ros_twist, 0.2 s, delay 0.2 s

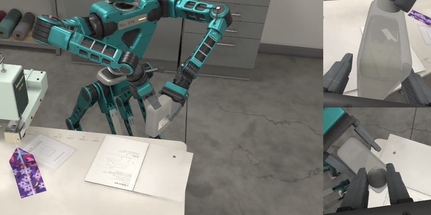R 487 -193 243, 20 46 -87, 92 -40 0, 31. L 472 -139 157, 20 -84 -50, -97 -23 0, 77. Camera 1360 -998 1155, -57 54 -62, 65 76 7

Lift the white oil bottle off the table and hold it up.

right_twist: {linear: {x: 0.000, y: 0.000, z: 0.000}, angular: {x: 0.00, y: 0.00, z: 0.00}}
right_gripper: {position: 0.000}
left_twist: {linear: {x: -0.002, y: -0.001, z: -0.003}, angular: {x: 0.00, y: 0.00, z: 0.00}}
left_gripper: {position: 0.063}
